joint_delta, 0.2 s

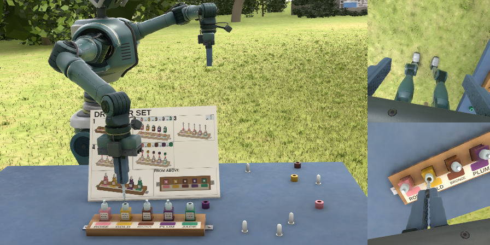R joints 59 95 -88 56 -70 68 -122, 237 -746 143, 1 0 -100, 98 -19 1, 6. L joints 108 23 -94 91 -73 92 -112, 461 62 351, 0 0 -100, 0 -100 0, 110. Torso joints 476. Base. Camera 520 -1946 612, -9 96 -25, 100 8 -4

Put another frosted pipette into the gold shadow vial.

R496493494492507493496495 B500500500
